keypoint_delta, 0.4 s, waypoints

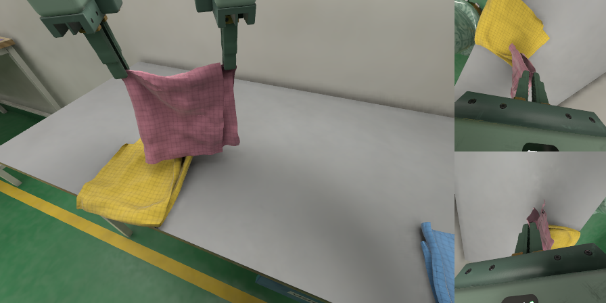R 3 133 332, 2 99 14, 18 13 -98, 2. L -178 135 306, 5 99 15, -12 -14 98, 8. Base. Head 0 48. Camera 516, 0 74 67, 100 0 0

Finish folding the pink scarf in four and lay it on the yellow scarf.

R500500489504500500499499508 L497500510506499499500499508 B500500500
